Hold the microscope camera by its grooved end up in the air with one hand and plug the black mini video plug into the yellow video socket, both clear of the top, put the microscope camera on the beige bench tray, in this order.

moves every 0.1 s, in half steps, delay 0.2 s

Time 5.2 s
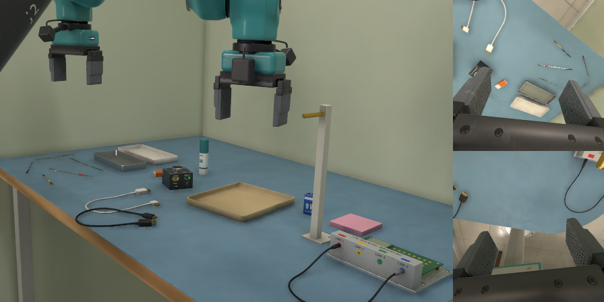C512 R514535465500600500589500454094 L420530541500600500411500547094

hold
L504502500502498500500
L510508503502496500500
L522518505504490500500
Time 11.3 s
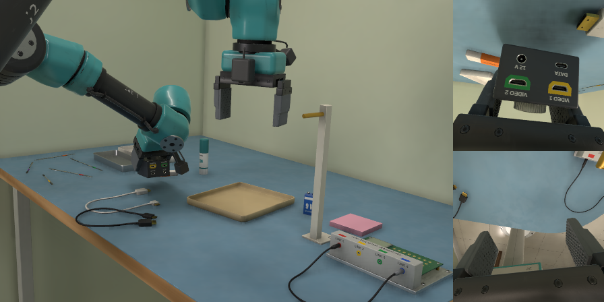C512 R514535465500600500589500454094 L451582562463578550420500441060

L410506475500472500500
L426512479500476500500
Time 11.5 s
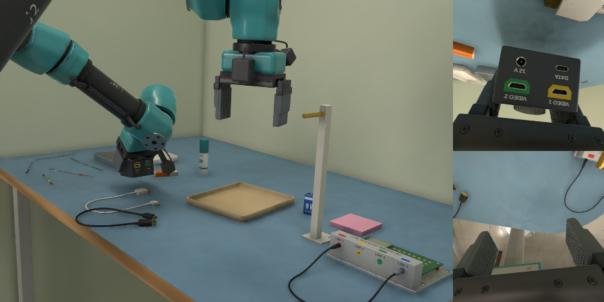C512 R514535465500600500589500454094 L440582559458579545427500432060

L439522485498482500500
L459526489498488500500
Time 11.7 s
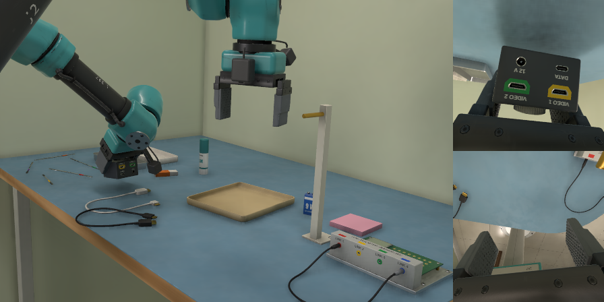C512 R514535465500600500589500454094 L432583556454579542433501426060

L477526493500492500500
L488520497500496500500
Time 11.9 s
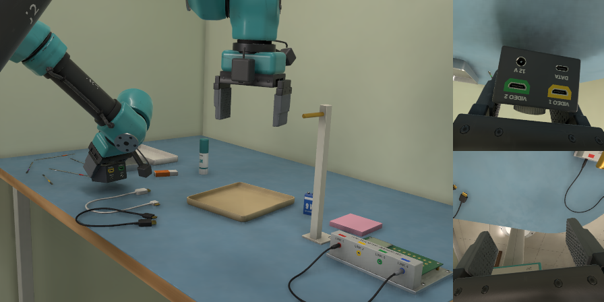C512 R514535465500600500589500454094 L427586555453579539437500422060

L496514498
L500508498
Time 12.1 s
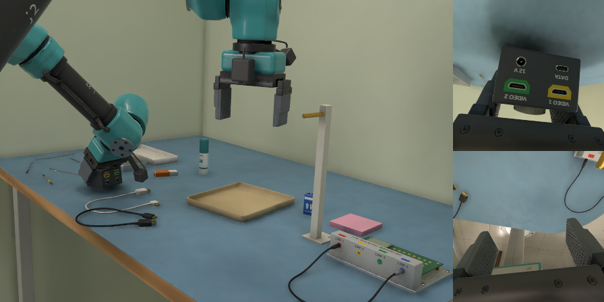C512 R514535465500600500589500454094 L425588554452579538438500421060

hold
hold
L500508500498500500518
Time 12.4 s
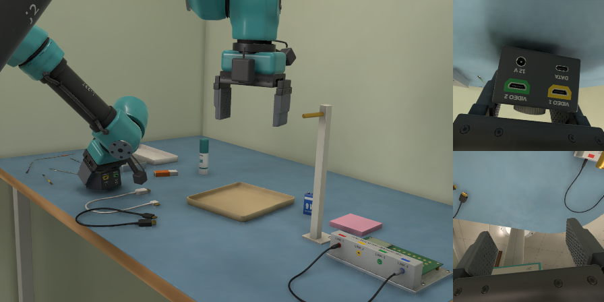C512 R514535465500600500589500454094 L425588554451579538438500421060

hold
hold
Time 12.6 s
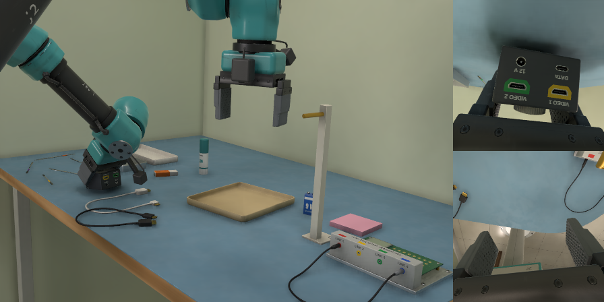C512 R514535465500600500589500454094 L425589554451579538438500421063

L500500500
hold
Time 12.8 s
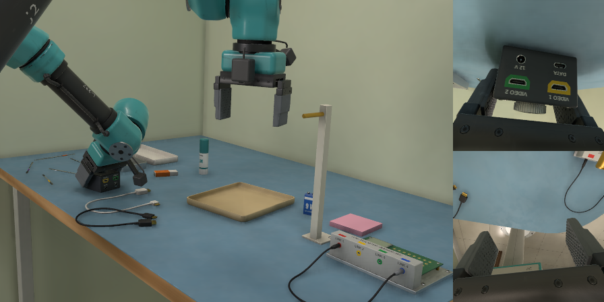C512 R514535465500600500589500454094 L425589554451579538438500421078

hold
L500500500500500498500
L500500500497500496500
R498502502500502500500 L500500498491500489500
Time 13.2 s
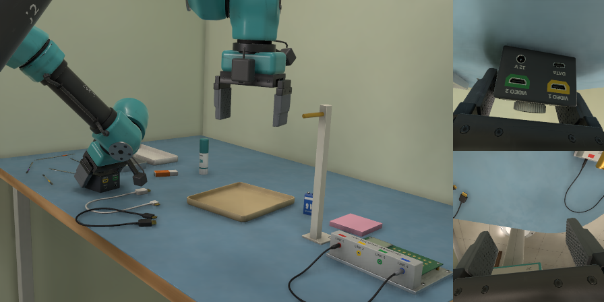C512 R514535465500600500589500454094 L425589554452579538438500421078

R493506505500504500500 L502502498488500484500
R487512508500510500495 L502502498485500478500
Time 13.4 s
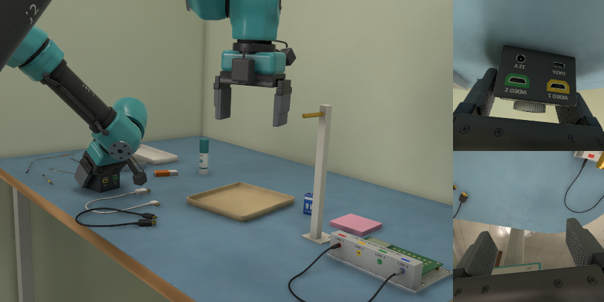C512 R514535465500600500589500454094 L425589554454581536438500421078

R480518514500518500500 L502502498479500475500
R471526521500524500491 L502502498477500473500
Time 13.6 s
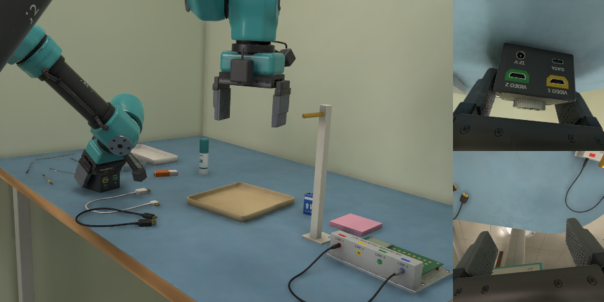C512 R513536466500600500587500452094 L426590554459586532438500421078

R464534528500530500500 L504504497477500471500
R460538531500532500494 L504500497479500473500
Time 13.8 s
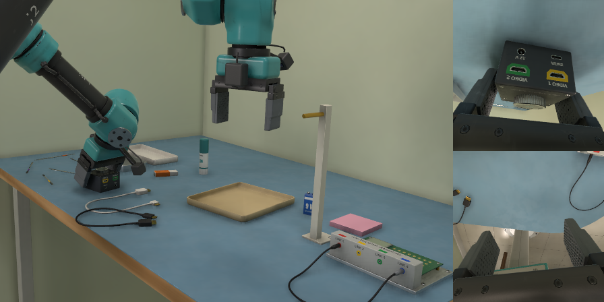C512 R510538467500600500583500444085 L426590554468592524438499421078

R460540531500534500500 L504498497479500473500
R458540533500536500495 L504500497479500471500
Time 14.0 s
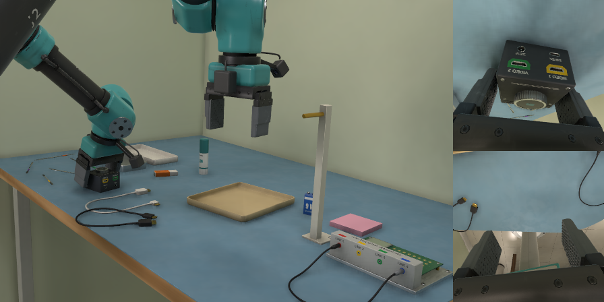C512 R506542471500600500576500435080 L426590553478596517438500421078

R458540533500536500500 L504500498479500471500
R458540533500536500494 L504498498477500473500
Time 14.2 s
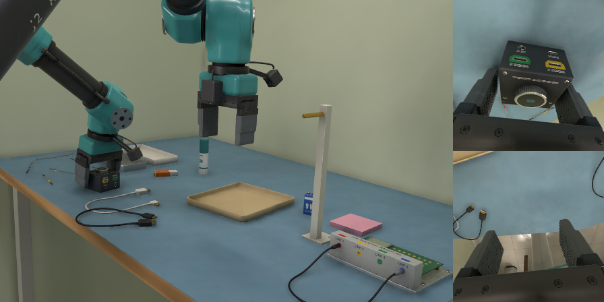C512 R500548475500600500564500423073 L427590553491599507438500421078

R456540533500536500500 L504498497477500473500
R456540533502536500495 L504500497477500471500
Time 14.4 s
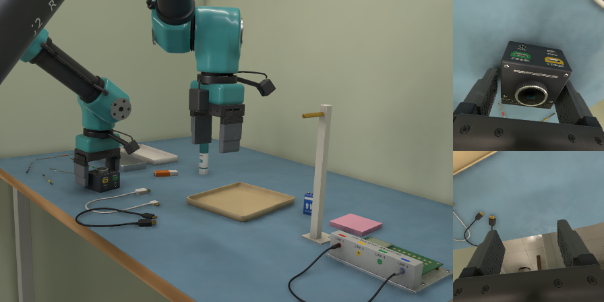C512 R497551478500600500555500417069 L427590553499600501438500421078

R458540533502536500500 L504500497477500471500
R458540533500536500494 L504500497479500473500
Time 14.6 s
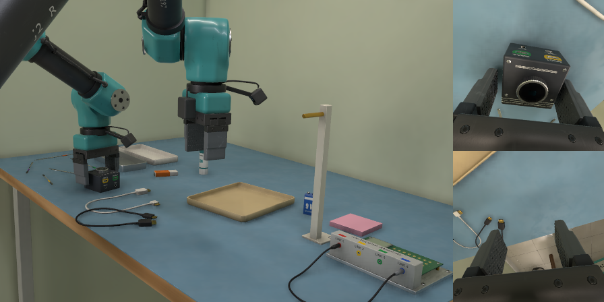C512 R492556482500600500543500410063 L428590552510599492438500421078

R458540531500536500500 L502500496479500473500
R458540531500534500494 L504500497477500473500
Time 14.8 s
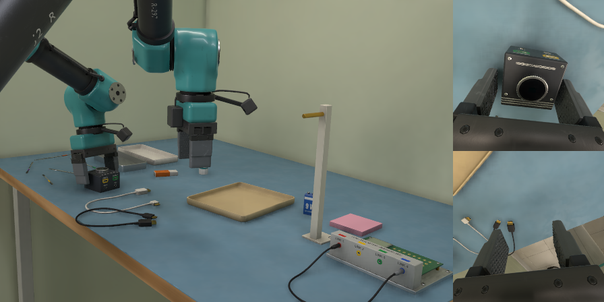C512 R487560485500600500530500405057 L428590552520597484438500421078

R458540533500534500500 L502498498477500471500
R458542533500536500495 L502500498477502471500
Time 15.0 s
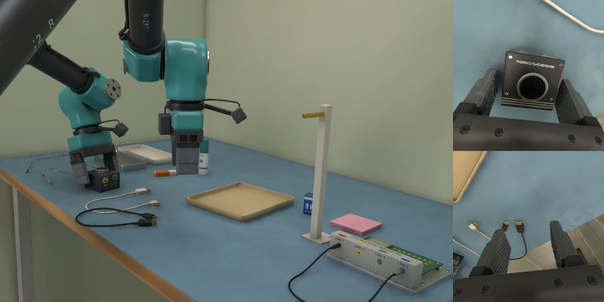C512 R482565489500600500516500401051 L429590552530593477439500421078

R458540531500536500500 L502498498479500471500
R458540533500536500494 L504498498479500471500
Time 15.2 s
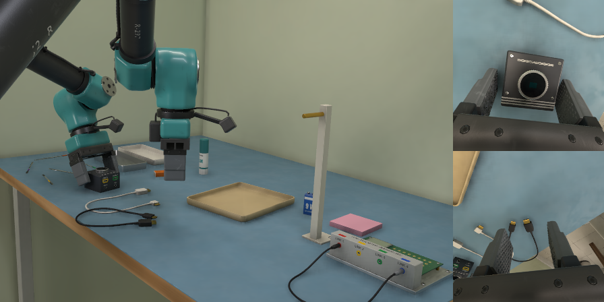C512 R476571493500600500500500400044 L429590551542585467438500421078

R458538531502534500500 L502498498477500473500
R462536528502530500497 L500498498479500475500
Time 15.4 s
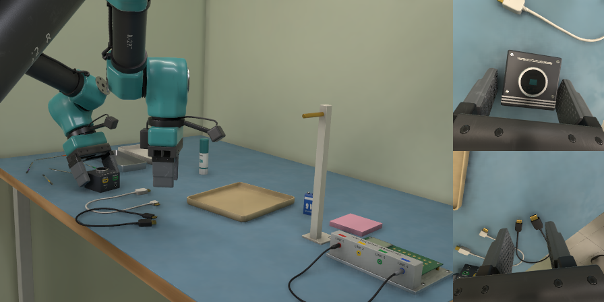C512 R473574496500600499489499401040 L430589551549579463438501421078

R469528524500526500500 L500498498481500476500
R478522517500520500500 L500498498484502480500
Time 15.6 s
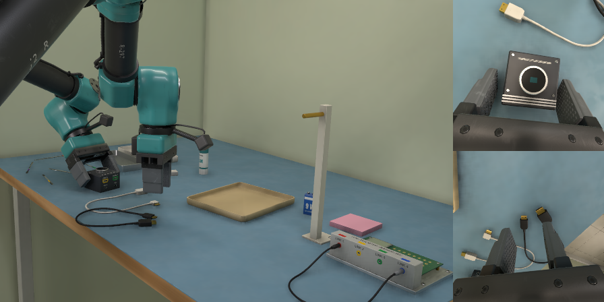C512 R467579500500600500473500404035 L430589551558568455438500421078

R487516510500512500500 L500500500489500489500
R493506505500506500500 L502498500495500493500
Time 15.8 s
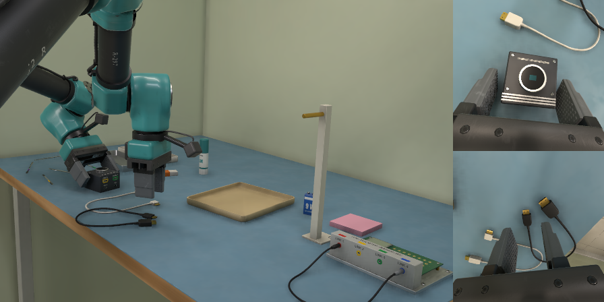C512 R464582502500600500466500406035 L430589551563560451438500422078

L500500500
hold
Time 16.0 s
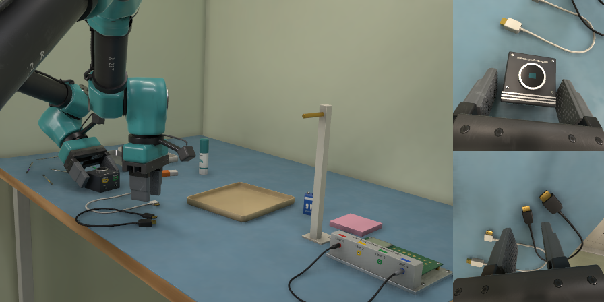C512 R464583503500600500463500407035 L430589551564558449438500422078

hold
R500506500500500500497 L498500500
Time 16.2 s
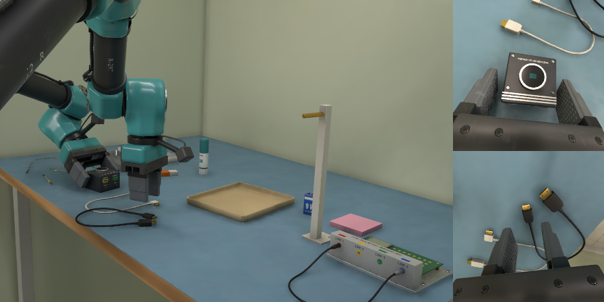C512 R464583503500600500463500407035 L430589551564557449438500422078

R500512500500500500492 L496500502500498500497
R500520498 L496502503
R500526498500498500497 L496500503500498500497
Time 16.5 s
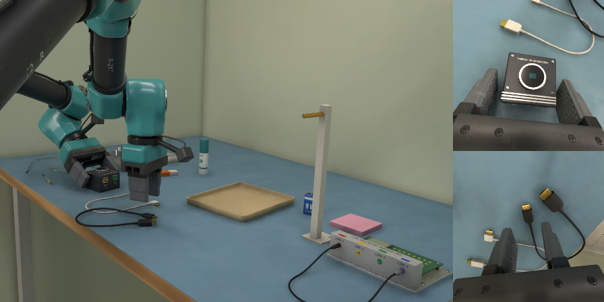C512 R464584503500600500463500407027 L430589551565557450438500421077

R500530500 L496500503
R498530500 L496500503
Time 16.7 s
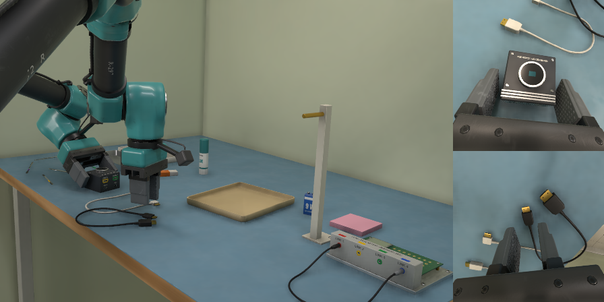C512 R464587503500600500464500407024 L429589551565557450439500421074

R498526498
R500518500
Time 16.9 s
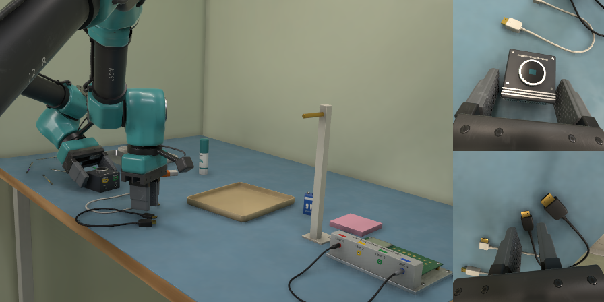C512 R464589503500600500464500407024 L429589552565557450439500421074

R502510500
R500506500
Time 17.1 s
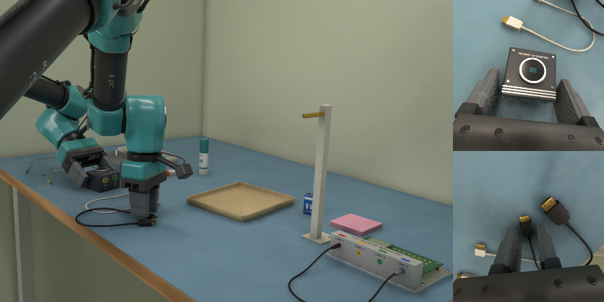C512 R463592503500600500464500407024 L429589552565557450439500421074

hold
hold
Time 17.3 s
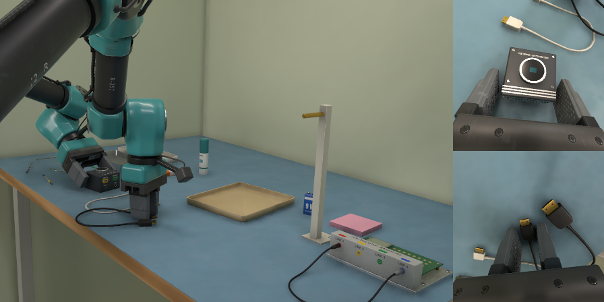C512 R463593503500600500464500407024 L429589552565557450439500421074

R500500500500500500476 L500500500500500500460
L500500500500500500460
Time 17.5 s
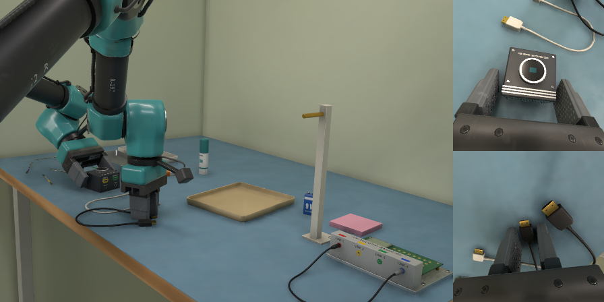C512 R463593503500600500464500407024 L429589552565557450439500421074

L500500500500500500460
L500500500500500500460
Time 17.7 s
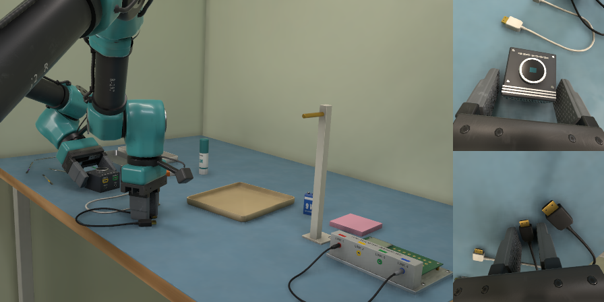C512 R463593503500600500464500407020 L429589552565557450439500421065

L500500500500500500490
L500500500500500500490
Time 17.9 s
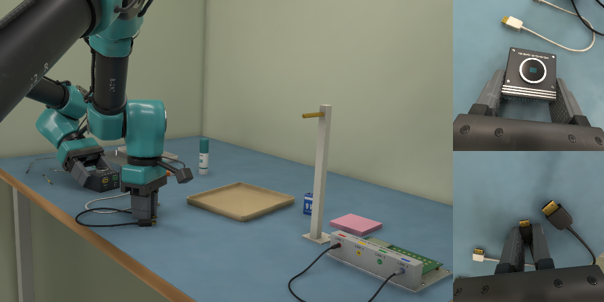C512 R463593503500600500464500407014 L429589552565557450439500421060

L500500500500500500490
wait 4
R500494500 L500492500
R500484500500498500500 L500484500
R502474500500494500500 L500470500
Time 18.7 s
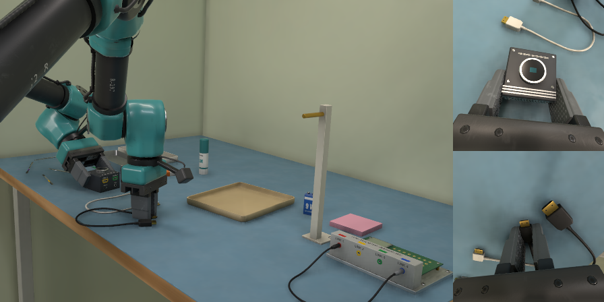C512 R463593503500600500464500407014 L429589552565557450439500421060

R504470498500488500500 L500460498
R506470497500480500500 L507460495
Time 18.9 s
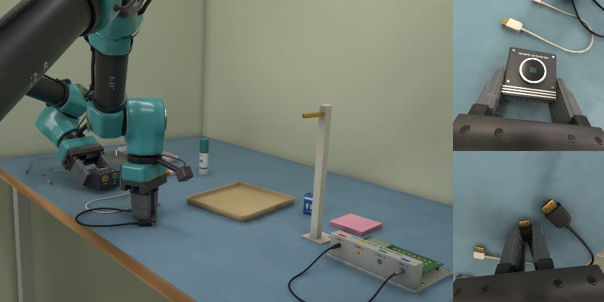C512 R463591503500600500465500406014 L429587552565557450439500421060

R510476497500474500500 L511466491500502500500
R512480497500468500500 L516478488500504500500
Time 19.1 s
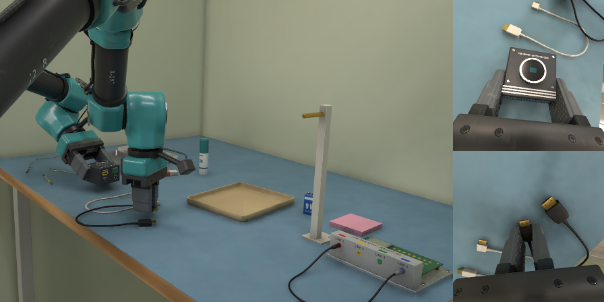C512 R464587503500600500471500404014 L429582551565557450439500421060

R513482495500464500500 L520484486500506500500
R513484495500464500500 L522490485
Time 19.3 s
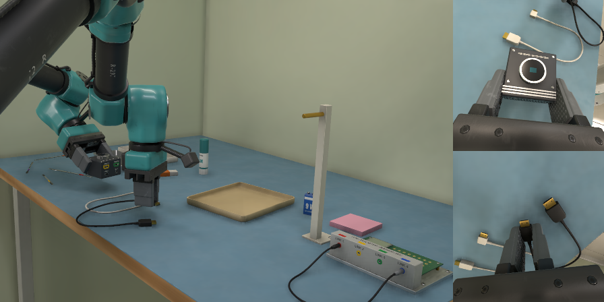C512 R466584502500600500485500401014 L431578550564558449438500422060

R515486496500464500500 L522492483498504500500
R515484496500464500500 L522492483498506498500
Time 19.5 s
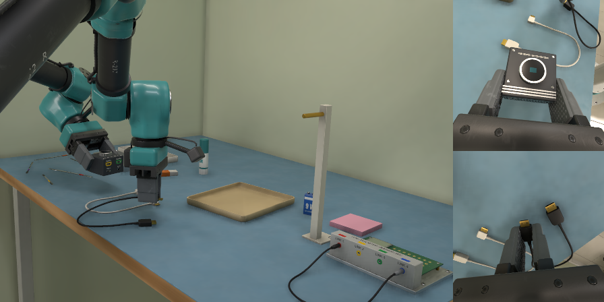C512 R467582502500600500499500400014 L433577548563558448437500423060

R513484495500466502500 L522494483500506498500
R513484495500464500500 L520492484500504500500
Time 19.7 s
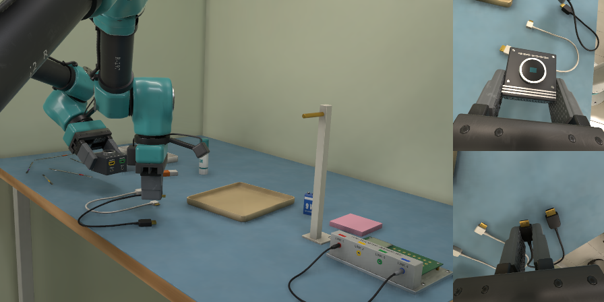C512 R468581501500600500509500400014 L435577547562557447435500424060

R513484495500464500500 L520492484500504500500
R513484495500464500500 L522492483500504500500
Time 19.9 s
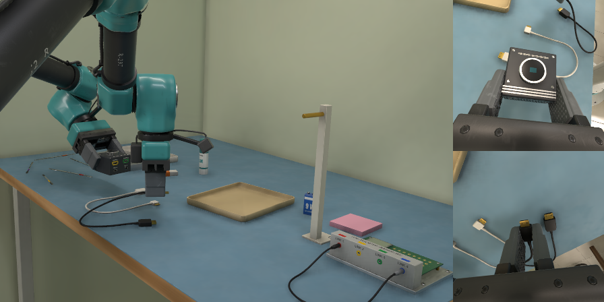C512 R470579501500600500523500403014 L438576545562557446434500425060

R514484498500464500500 L522492483500506500500
R515484496500464500500 L522492485
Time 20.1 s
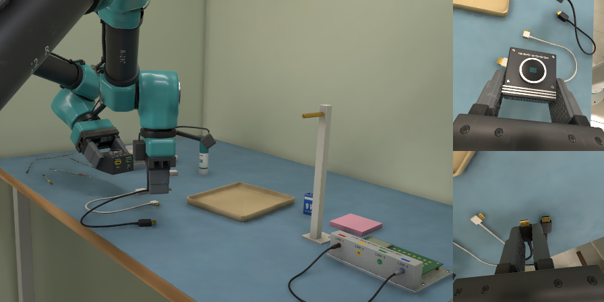C512 R471577500500600500537500407014 L440575543561557445433500426060

R515484496500464500500 L522492485500504500500
R513484495500464500500 L522492483500506500500
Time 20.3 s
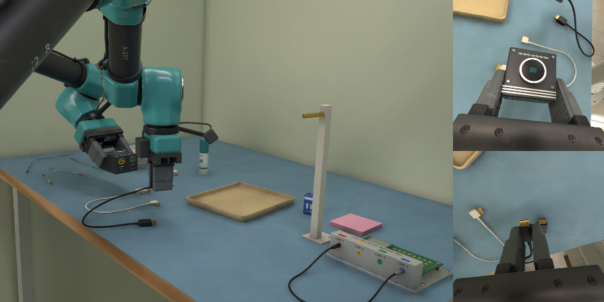C512 R473575500500600500552500415014 L443574541559557444431500428060

R513486495500464500500 L522494483498506500500
R513486495500464500500 L522492483498504500500
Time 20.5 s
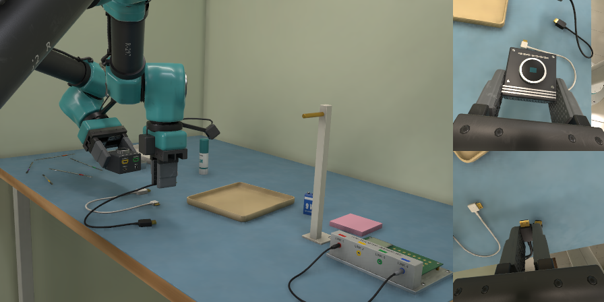C512 R475573499500600500564500423014 L446573539558558442430500429060

R510486497500464500500 L522492483500504500500
R508488499500464500500 L522492485500506500500
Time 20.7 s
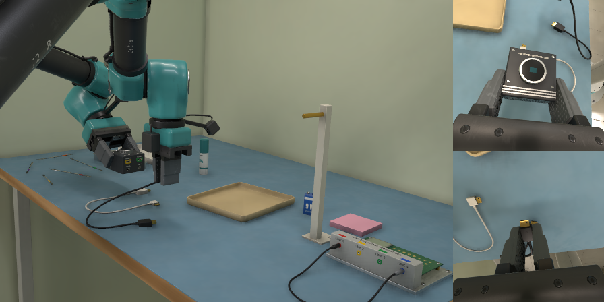C512 R476572499500600500574500433014 L448573537557557441428500430060

R506492497500464500500 L522492485
R504494497498464500500 L520492484500504498500
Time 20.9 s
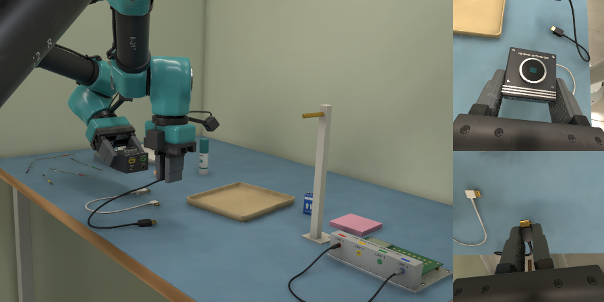C512 R477571499500600500581500441014 L450572535556557440427500431060

R504494498500464500500 L520490484500506498500
R504494500500464500500 L522492483500506500500
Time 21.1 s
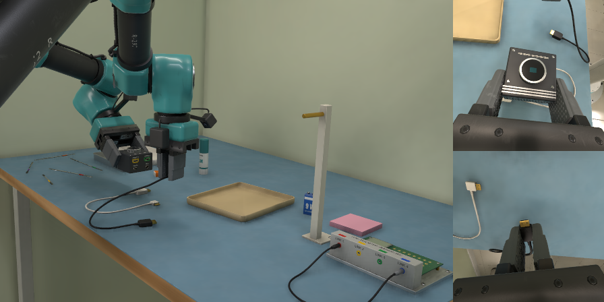C512 R477570498500600500588500452014 L452571534555557439426500432060

R502494500500464500500 L522492483500504500500
R502494498500464500500 L522492485500504500500
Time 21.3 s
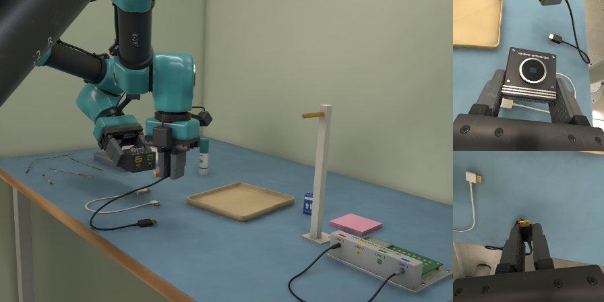C512 R478569498500600500595500469014 L455570531554557438424500435060

R504494498500464500500 L522492485500504500500
R504494498500464500500 L522492483500504500500
